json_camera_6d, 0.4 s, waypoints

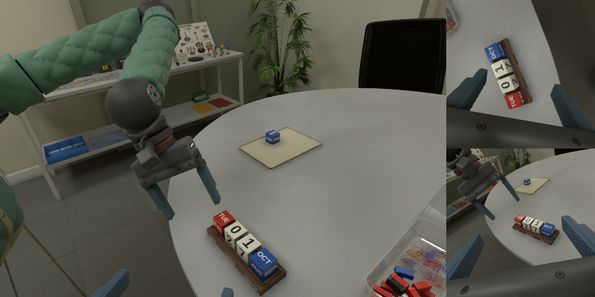R -56 152 276, 24 -25 94, 97 5 -24, 110. L -60 106 499, 42 86 28, -90 36 26, 90. Base. Camera 535, -7 -86 -51
{"right": {"position": [-0.056, 0.152, 0.276], "rotation": [-0.010, -0.966, -0.260, 0.970, 0.054, -0.237], "gripper": 0.110}, "left": {"position": [-0.060, 0.106, 0.499], "rotation": [-0.119, 0.363, -0.924, -0.899, 0.356, 0.255], "gripper": 0.090}, "base": [0.000, 0.000, 0.000]}

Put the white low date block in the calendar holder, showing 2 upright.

{"done": true}
